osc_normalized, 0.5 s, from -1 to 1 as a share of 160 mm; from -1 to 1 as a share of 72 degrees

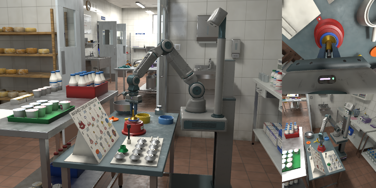R 494 207 142, 0 -1 -100, 87 -50 0, 20. Base. Camera 229 2030 609, 11 -98 -18, -99 -12 0

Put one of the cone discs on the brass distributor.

[0.000, 0.000, 0.030, 0.000, 0.000, 0.000, 0.23, 0.000, 0.000, 0.000]
